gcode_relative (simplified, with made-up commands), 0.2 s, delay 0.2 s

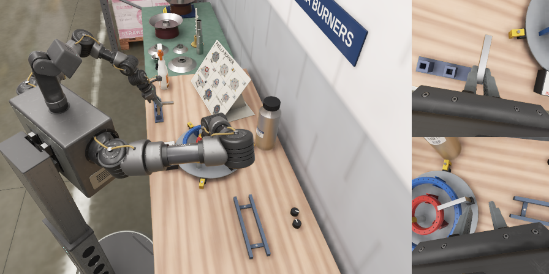R 521 -388 1068, 48 -14 -87, -28 -96 0, 36. L 624 186 1009, 35 -28 -89, -63 -78 -1, 13. Base. Camera -252 -913 2138, 53 46 -71, 65 -76 -1

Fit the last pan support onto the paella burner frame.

T2 G91 G1 X-20.5 Y-40.6 Z11.3 A-0.5 B-0.5 C-0.4 S0.1
